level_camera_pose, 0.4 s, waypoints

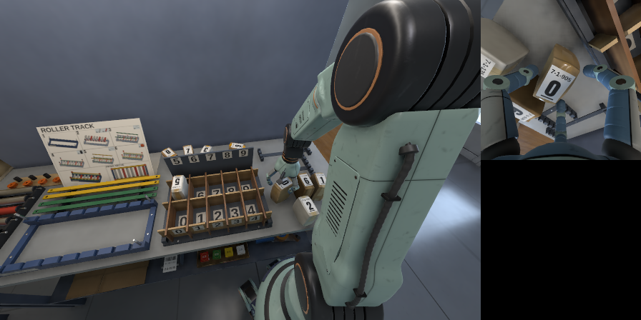R 178 567 391, 0 100 -1, -51 1 86, 79, tips 0 -48 147, 41 24 147, -41 24 146. Base. Head -30 47. Camera 1528, 0 74 68, 100 0 0
R544642348500600499449501586079t500500500i500500500m500500500 B500500500 E500500

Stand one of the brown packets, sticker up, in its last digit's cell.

R544642348500600499449501586050t500514500i489493500m511493500
